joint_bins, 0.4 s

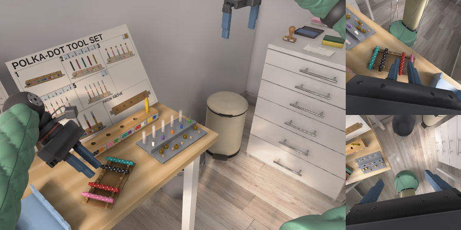R joints 94 35 -63 113 -75 115 -98, 636 -80 308, 0 0 -100, 0 -100 0, 110. L joints 83 70 -84 99 129 -109 -109, 629 448 78, -59 -40 -71, -56 83 0, 23. Torso joints 443. Camera 108 635 620, 61 -53 -59, -65 -76 1

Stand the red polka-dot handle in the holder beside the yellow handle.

128 128 128 128 128 128 128 255 125 129 128 129 126 130 126 52 128
